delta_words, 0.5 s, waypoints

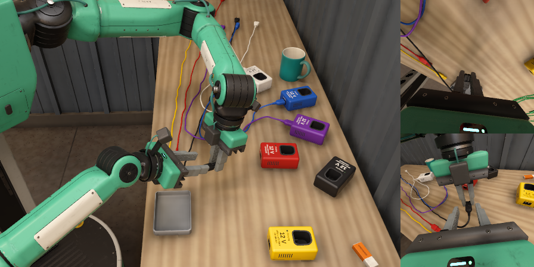R -8 672 632, 75 45 48, 53 0 -85, 40. L 39 703 659, -17 98 -10, 53 0 -85, 15. Camera 795, 0 68 74, 100 0 0

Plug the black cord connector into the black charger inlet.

R right 4 down 6 away 2 tipaway 0 L right 1 close 15
